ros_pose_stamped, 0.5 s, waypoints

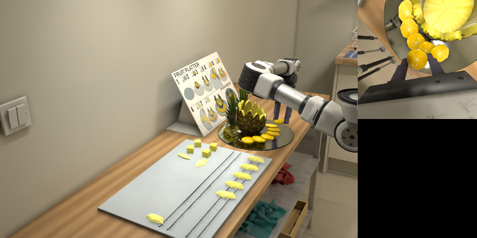R 568 -351 64, 2 30 -95, 88 -47 -13, 51. Base. Camera 128 1129 718, 50 -78 -39, -85 -52 -4
pose: {position: {x: 0.5677, y: -0.3513, z: 0.0639}, orientation: {x: -0.852, y: -0.501, z: -0.084, w: 0.126}}
gripper: {position: 0.0510}
base: {forward: 0.0000, left: 0.0000, turn_left: 0.000}

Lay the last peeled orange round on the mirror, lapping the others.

pose: {position: {x: 0.6453, y: -0.3986, z: 0.0485}, orientation: {x: -0.759, y: -0.632, z: -0.060, w: 0.141}}
gripper: {position: 0.0492}
base: {forward: -0.0001, left: 0.0001, turn_left: 0.000}
